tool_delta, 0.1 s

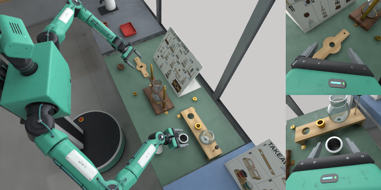R 152 1137 336, 77 61 20, 25 0 -97, 82. L -143 1156 959, 65 68 -35, -48 1 -88, 104. Base. Camera 1215, -7 87 49, 100 8 0

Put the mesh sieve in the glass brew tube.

R500500500499500499465 L500500500 B500500500
